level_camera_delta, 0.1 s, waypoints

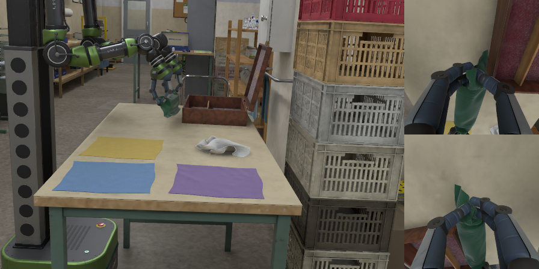R -158 316 1805, 0 100 1, -98 0 17, 0, tips 0 -9 145, 12 5 147, -12 7 147. L -126 315 2012, 0 100 1, 100 0 -8, 0, tips 0 9 146, 12 -6 147, -12 -7 147. Base. Camera 1286, 1 25 97, 100 -5 0

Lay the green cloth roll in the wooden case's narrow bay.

R500500502499500501500t500515493i500486493m500486494 L500500502499500500500t500481490i500515493m500516493 B500508500
